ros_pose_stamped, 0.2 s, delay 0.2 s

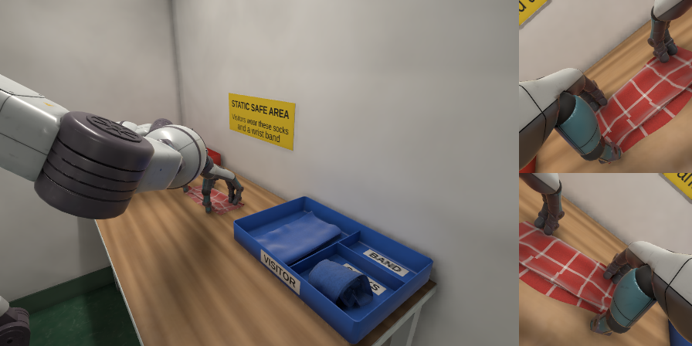R 712 -97 21, -1 0 -100, 100 10 -1, 78, tips 22 9 153, 30 107 155, 6 108 154. L 715 91 21, -1 0 -100, -99 12 1, 81, tips 21 -7 153, 30 -109 155, 6 -107 154. Base. Camera 294 -886 477, 56 75 -36, 80 -59 1
right_pose: {position: {x: 0.7120, y: -0.0971, z: 0.0207}, orientation: {x: -0.672, y: -0.740, z: 0.001, w: 0.003}}
right_gripper: {position: 0.0783}
right_thumb: {thumb_x: 0.0215, thumb_y: 0.0088, thumb_z: 0.1534}
right_index: {index_x: 0.0301, index_y: 0.1069, index_z: 0.1545}
right_middle: {middle_x: 0.0058, middle_y: 0.1081, middle_z: 0.1539}
left_pose: {position: {x: 0.7155, y: 0.0907, z: 0.0209}, orientation: {x: 0.664, y: -0.747, z: -0.005, w: 0.004}}
left_gripper: {position: 0.0807}
left_thumb: {thumb_x: 0.0209, thumb_y: -0.0071, thumb_z: 0.1533}
left_index: {index_x: 0.0298, index_y: -0.1091, index_z: 0.1545}
left_middle: {middle_x: 0.0059, middle_y: -0.1074, middle_z: 0.1541}
base: {forward: 0.0000, left: 0.0000, turn_left: 0.000}

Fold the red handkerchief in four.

right_pose: {position: {x: 0.7122, y: -0.0971, z: 0.0189}, orientation: {x: -0.672, y: -0.740, z: 0.002, w: 0.005}}
right_gripper: {position: 0.0801}
right_thumb: {thumb_x: 0.0216, thumb_y: 0.0083, thumb_z: 0.1534}
right_index: {index_x: 0.0300, index_y: 0.1073, index_z: 0.1545}
right_middle: {middle_x: 0.0052, middle_y: 0.1108, middle_z: 0.1545}
left_pose: {position: {x: 0.7146, y: 0.0912, z: 0.0181}, orientation: {x: 0.664, y: -0.747, z: -0.007, w: 0.005}}
left_gripper: {position: 0.0765}
left_thumb: {thumb_x: 0.0216, thumb_y: -0.0130, thumb_z: 0.1533}
left_index: {index_x: 0.0298, index_y: -0.1056, index_z: 0.1548}
left_middle: {middle_x: 0.0058, middle_y: -0.1085, middle_z: 0.1543}
base: {forward: 0.0001, left: -0.0002, turn_left: 0.000}
